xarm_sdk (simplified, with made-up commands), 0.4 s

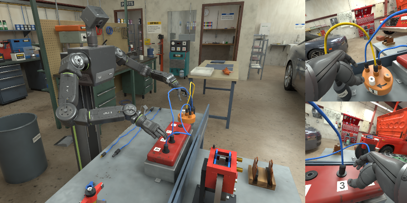R 608 -237 156, 50 32 -81, 80 -53 28, 36, tips 13 15 104, 19 64 105, 5 63 105, -9 35 53, -18 33 48. L 598 236 188, 26 -47 -85, -96 -17 -20, 20, tips 13 -17 105, 12 -62 106, 6 -37 62, -8 -34 55, -18 -32 50. Base. Camera 892 -1021 647, -37 86 -35, 92 38 -2
right.set_servo_cartesian([608.5, -237.3, 155.8, 160.7, -31.1, 66.6])
right.set_gripper_position(383)
right.move_thumb(12.7, 14.8, 104.2)
right.move_index(19.2, 63.8, 105.3)
right.move_middle(4.8, 63.5, 104.8)
right.move_ring(-8.6, 34.9, 53.4)
right.move_little(-17.9, 32.6, 48.4)
left.set_servo_cartesian([598.5, 235.8, 188.4, -166.7, -29.7, -86.5])
left.set_gripper_position(214)
left.move_thumb(12.9, -16.5, 104.8)
left.move_index(12.4, -62.3, 105.5)
left.move_middle(5.5, -36.5, 62.2)
left.move_ring(-8.1, -33.9, 55.5)
left.move_little(-17.9, -32.4, 49.8)
base.move(0.0, 0.0, 0.0)

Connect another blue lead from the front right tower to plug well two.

right.set_servo_cartesian([575.5, -247.9, 171.9, 143.7, -14.4, 79.9])
right.set_gripper_position(386)
right.move_thumb(12.5, 15.0, 104.2)
right.move_index(19.1, 63.6, 105.3)
right.move_middle(4.7, 63.1, 105.5)
right.move_ring(-8.6, 34.7, 53.5)
right.move_little(-17.9, 32.6, 49.4)
left.set_servo_cartesian([562.0, 238.5, 201.6, -159.8, -25.3, -87.2])
left.set_gripper_position(212)
left.move_thumb(12.8, -16.7, 104.8)
left.move_index(12.3, -62.1, 105.5)
left.move_middle(5.5, -36.8, 62.0)
left.move_ring(-8.2, -33.9, 54.7)
left.move_little(-17.7, -32.4, 49.9)
base.move(-0.1, -0.1, 0.0)
